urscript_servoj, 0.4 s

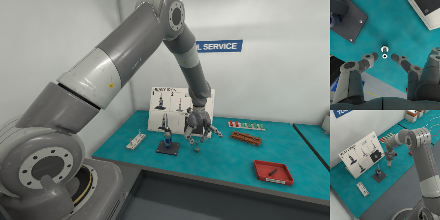R joints 29 50 8 91 -21 46 25, 608 -244 76, 0 0 -100, 59 -81 0, 34, tips 0 -30 175, 30 121 160, 0 27 178, -30 125 157. Torso joints 826. Base. Camera -97 -284 590, 87 26 -43, 26 -96 -5
servoj([0.5129, 0.8733, 0.1312, 1.5887, -0.3723, 0.8037, 0.4298])
rq_move(198)
set_thumb([0.000, -0.030, 0.175])
set_index([0.030, 0.121, 0.160])
set_middle([0.000, 0.027, 0.178])
set_ring([-0.030, 0.125, 0.157])
set_torso([0.826])
set_base([0.000, 0.000, 0.0000])

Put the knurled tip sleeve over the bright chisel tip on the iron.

servoj([0.5017, 0.9684, 0.1163, 1.5638, -0.3555, 0.7165, 0.4606])
rq_move(212)
set_thumb([0.000, -0.025, 0.176])
set_index([0.030, 0.124, 0.157])
set_middle([0.000, 0.021, 0.178])
set_ring([-0.030, 0.124, 0.157])
set_base([0.000, 0.000, 0.0002])
